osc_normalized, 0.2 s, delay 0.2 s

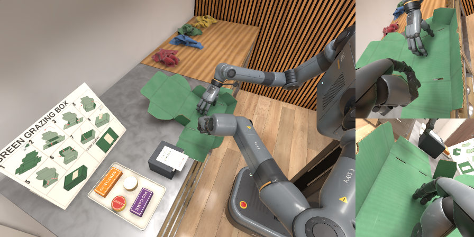R 533 -72 817, 3 1 -100, 26 97 2, 89, tips 17 -6 124, 28 99 125, 6 100 124, -17 99 121. L 463 174 906, 4 4 -100, -61 79 0, 0, tips 35 -77 94, 30 -110 120, 6 -40 65, -13 -37 59. Base. Camera 356 658 1555, 30 -59 -75, -89 -45 -1

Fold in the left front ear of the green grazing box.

[0.000, 0.000, 0.000, 0.000, 0.000, 0.000, -0.54, 0.000, 0.000, 0.000, 0.000, 0.000, 0.000, 0.000, 0.000, 0.000, 0.000, 0.000, 0.000, -0.228, 0.145, -0.079, -0.040, -0.003, -0.127, 1.00, 0.000, 0.000, 0.000, 0.000, 0.000, 0.000, 0.000, 0.000, 0.000, 0.000, 0.000, 0.000, 0.000, 0.000, 0.000]
